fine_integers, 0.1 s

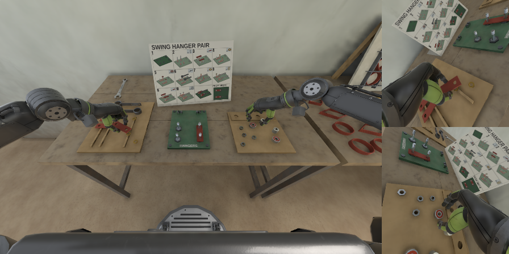R 491 -295 41, 1 -1 -100, 58 81 0, 40, tips 15 19 125, 24 74 126, 6 74 125, -10 41 66, -21 39 59. L 437 284 67, 4 -1 -100, -88 48 -4, 13, tips 15 -26 124, 15 -64 125, 7 -45 62, -10 -43 56, -22 -42 51. Base. Head 0 50. Camera 98 0 464, 64 0 -77, 0 -100 0
49088,-29526,4136,9556,29833,-93,4014,1476,1929,12465,2359,7441,12553,613,7447,12508,-976,4067,6599,-2103,3943,5948,43690,28363,6694,-15909,26729,-483,1319,1533,-2635,12442,1506,-6393,12524,682,-4515,6237,-990,-4330,5555,-2194,-4204,5087,0,0,0,-8,8707

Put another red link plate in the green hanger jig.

49087,-29540,4103,9557,29837,-88,4042,1451,1901,12460,2357,7447,12551,611,7453,12505,-979,4063,6528,-2137,3933,5898,43695,23442,7387,-12768,28331,-594,0,1683,-4242,12033,1696,-4951,12057,680,-4518,6230,-1000,-4356,5531,-2158,-4209,5101,-6,10,1,-14,8706
